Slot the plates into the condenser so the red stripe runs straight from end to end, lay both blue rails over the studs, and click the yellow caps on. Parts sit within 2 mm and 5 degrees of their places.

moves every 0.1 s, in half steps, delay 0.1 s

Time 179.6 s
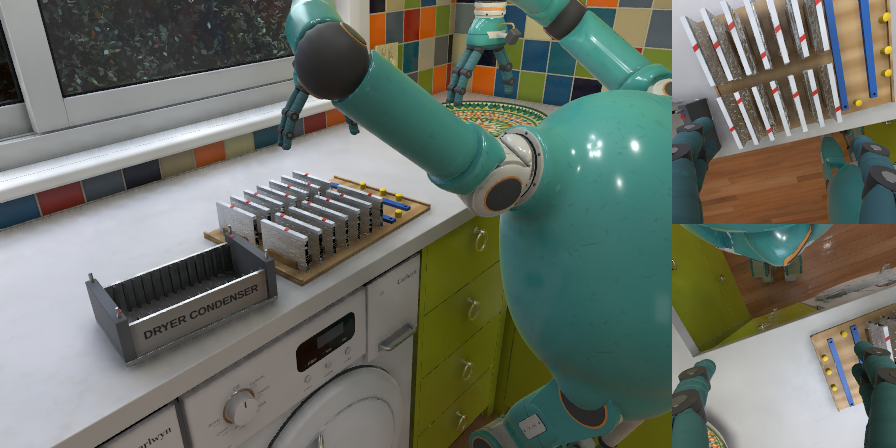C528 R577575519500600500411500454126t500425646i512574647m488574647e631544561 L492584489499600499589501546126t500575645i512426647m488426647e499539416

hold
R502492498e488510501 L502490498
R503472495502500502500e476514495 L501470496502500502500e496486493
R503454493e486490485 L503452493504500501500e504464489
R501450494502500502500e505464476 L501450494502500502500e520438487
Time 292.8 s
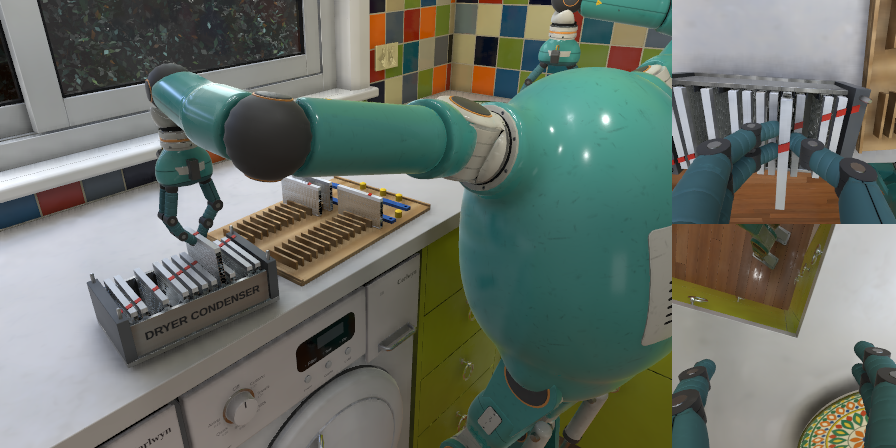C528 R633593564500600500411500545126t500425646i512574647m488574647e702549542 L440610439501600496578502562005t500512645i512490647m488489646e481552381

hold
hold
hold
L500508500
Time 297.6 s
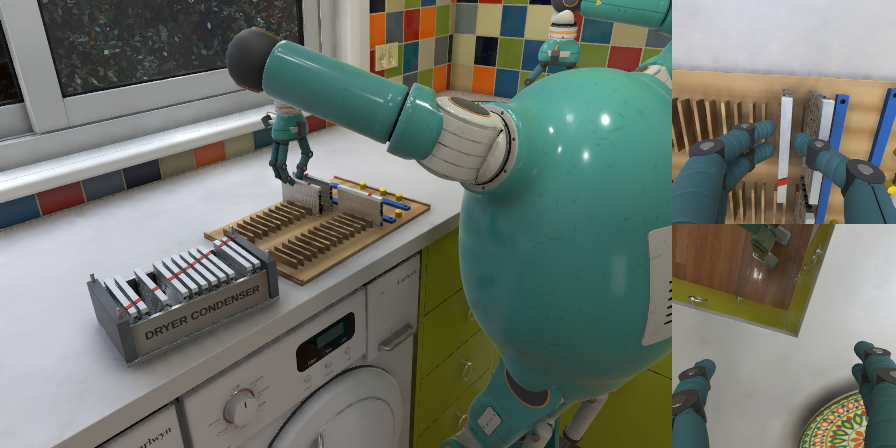C528 R633593564500600500411500545126t500425646i512574647m488574647e702549542 L474620526500600500568500574014t500516645i512485647m488485647e470544455

Lt500495500i500506499m500505500
Lt500500501i500504499m500505500
Lt500501500i500501499m500506500
Lt500494497i500504498m500503498
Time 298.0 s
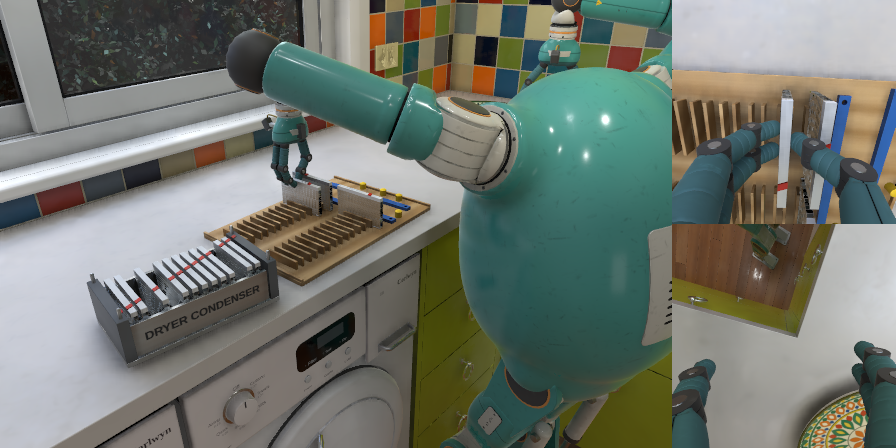C528 R633592564500600500411500545126t500425646i512574647m488574647e702549542 L474621526500600500568500574007t500514646i512489647m488489647e470545455

L500498500t500488495i500507497m500505497
L500486500t500484493i500510496m500508496
L500470500t500486494m500509496
L500446500
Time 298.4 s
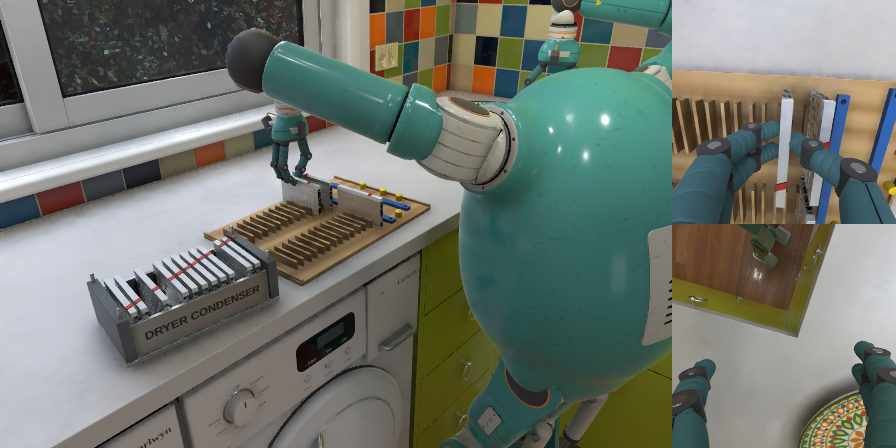C528 R633593564500600500411500545126t500425646i512574647m488574647e702549542 L474619526500600500568500574005t500512645i512490646m488490647e470544455

L497428495
L489416478
L478418458500502500500e500468451
L464436435500504500500
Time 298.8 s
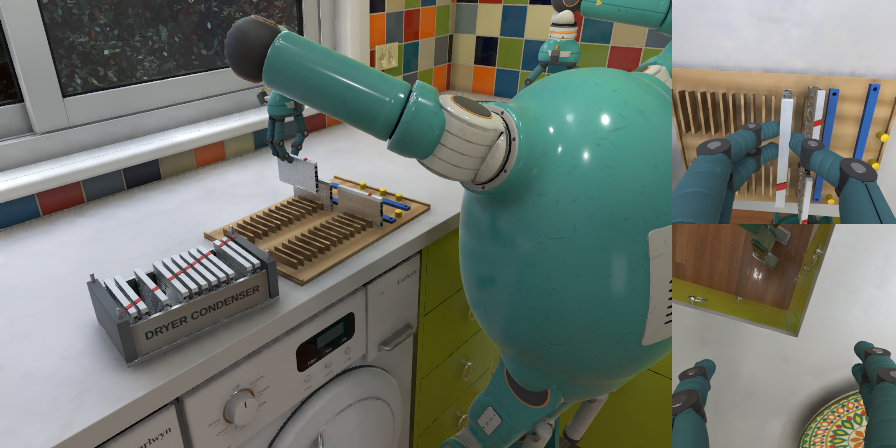C528 R633593564500600500411500545126t500425646i512574647m488574647e702549542 L473603523500600500568500573005t500512645i512490646m488490647e470540451

L456460418500504500500
L452480411500504500500
L451496409498504500500
L449500409498504500500
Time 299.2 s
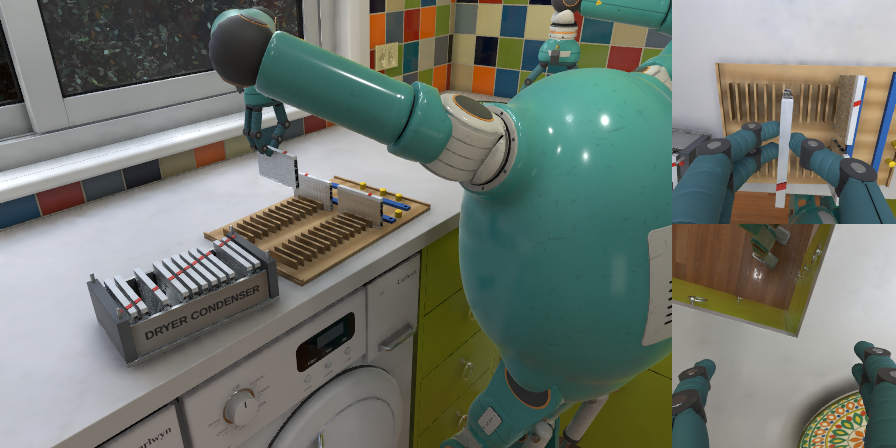C528 R633592564500600500411500545126t500425646i512574647m488574647e702549542 L463596505500600501570500571005t500512645i512490646m488490647e469538434

L449500409
L451500409500504500500
L451500407
L449500409498504500500
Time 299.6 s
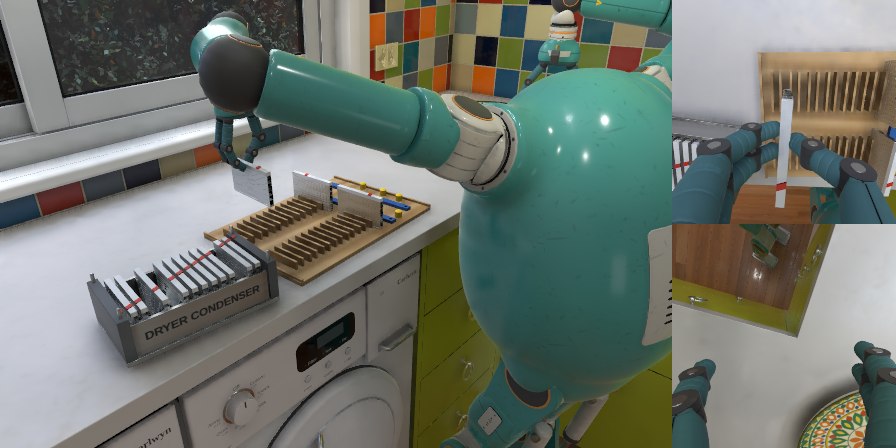C528 R633593564500600500411500545126t500425646i512574647m488574647e702549542 L453596485500600501572500569005t500512645i512490646m488490647e468542415

L449500409498504500500
L449500409498504500500
L451498409500504500500
L449498407500504500500
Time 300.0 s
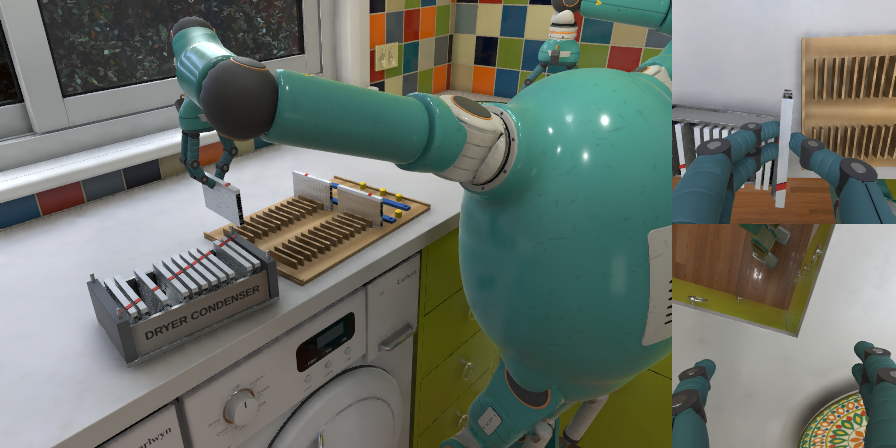C528 R633593564500600500411500545126t500425646i512574647m488574647e702549542 L442596466500600500574500567005t500512645i512490646m488490647e472546400

L451500407498504499500
L449500409498504500500
L449500409500504500500
L449498407500504500500e515518468
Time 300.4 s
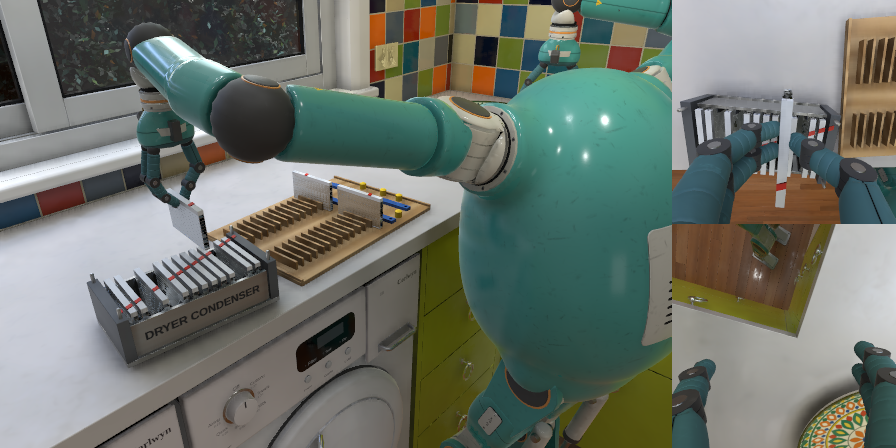C528 R633593564500600500411500545126t500425646i512574647m488574647e702549542 L431596445500600500576500565005t500512645i512490646m488490647e476550389

L452498411498504500500
L459500422498504500500
L465504432
L474498453
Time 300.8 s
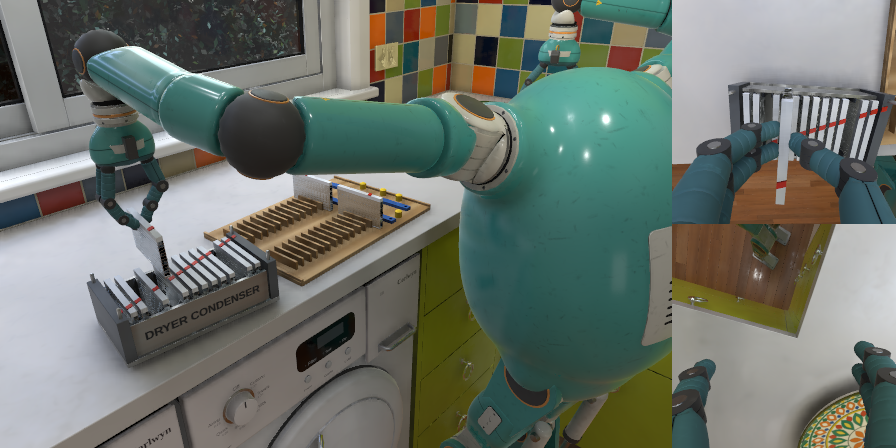C528 R633593564500600500411500545126t500425646i512574647m488574647e702549542 L421596427500600500578500562005t500512645i512490646m488490647e479552384

L483498473500502502500
L493500487
hold
hold
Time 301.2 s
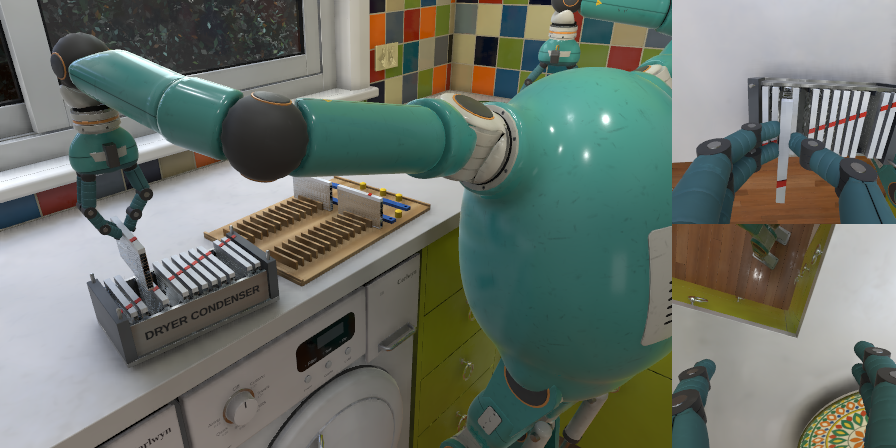C528 R633593564500600500411500545126t500425646i512574647m488574647e702549542 L418596421500600500579500562005t500512645i512490646m488490647e480553382

hold
hold
L499518504486498495500m500510495
L496538507475498490500
L496544507479498491500
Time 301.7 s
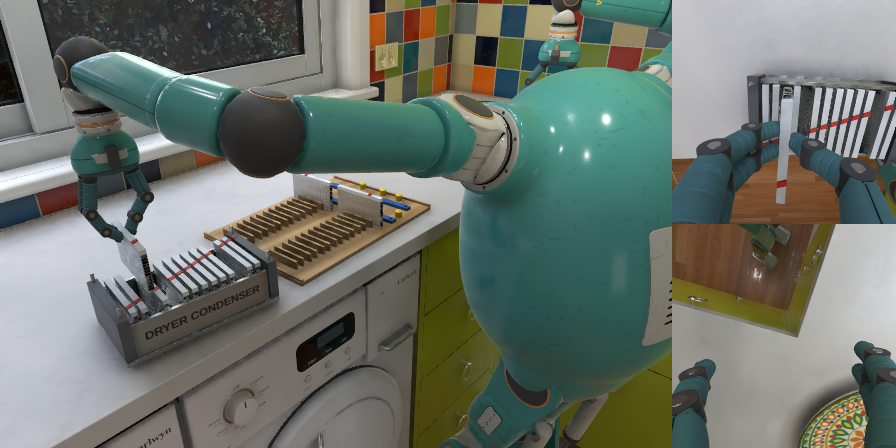C528 R633592564500600500411500545126t500425646i512574647m488574647e702549542 L418599422502600494578502562005t500512645i512490646m488490646e479552384

L497538505491498496500
L500526500
L500516500
L499512502
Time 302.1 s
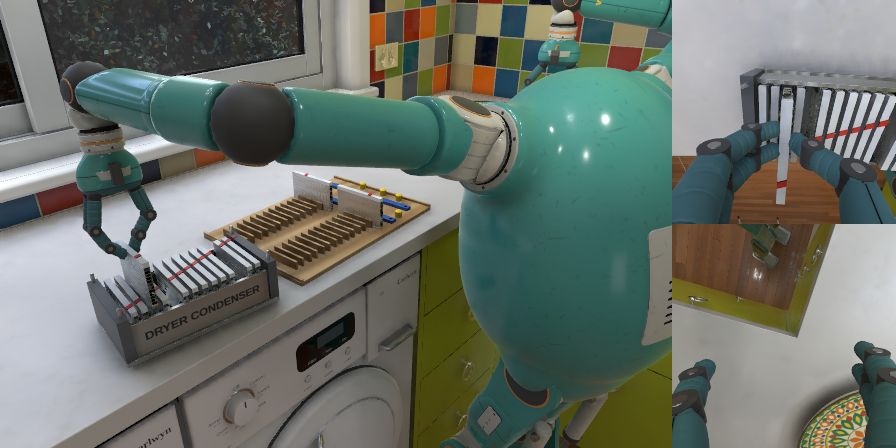C528 R633592564500600500411500545126t500425646i512574647m488574647e702549542 L418606422505599487578504563005t500512645i512490646m488490646e476551389

L497510505
L499510502502502501500
L501510498505500505500
L506512492508500506500
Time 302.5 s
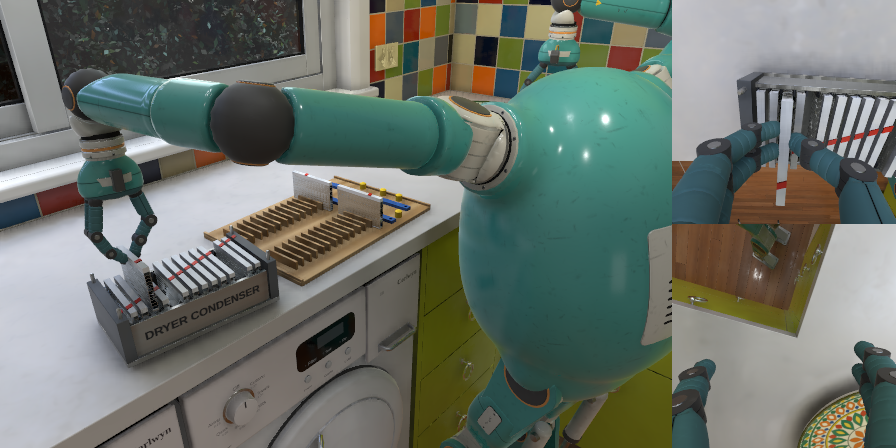C528 R633593564500600500411500545126t500425646i512574647m488574647e702549542 L417608423504599488578504562005t500512645i512490646m488490646e476551389

L506512492510500506500
L503508495
L501504498502500501500
hold
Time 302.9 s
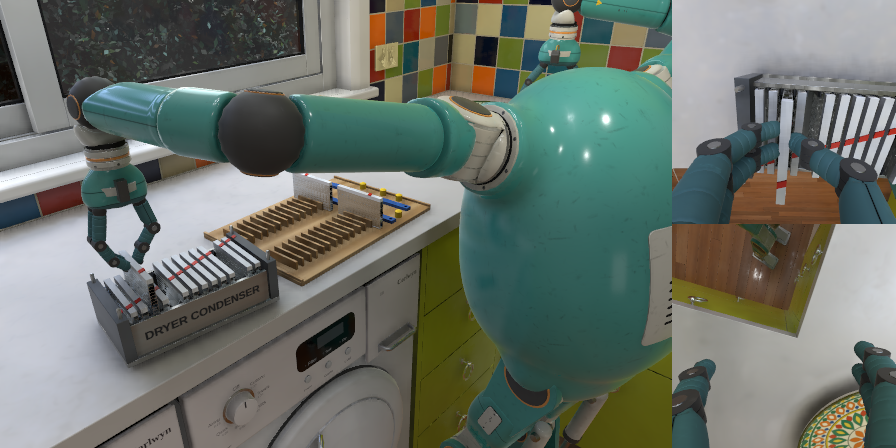C528 R633593564500600500411500545126t500425646i512574647m488574647e702549542 L418610422501600493578504563005t500512645i512490646m488490646e479552384

hold
L500508500
L500520500e500508498
L500526500
